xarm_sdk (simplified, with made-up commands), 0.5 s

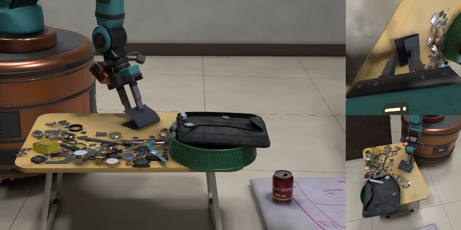R 575 63 323, 42 5 -91, 90 11 42, 39. Camera 1792 -1080 923, -63 69 -35, 73 68 1
arm.set_servo_cartesian([575.0, 62.5, 323.2, 155.2, 0.0, 97.0])
arm.set_gripper_position(304)

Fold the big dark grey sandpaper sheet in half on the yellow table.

arm.set_servo_cartesian([575.7, 62.6, 339.9, 175.7, 0.0, 97.0])
arm.set_gripper_position(590)
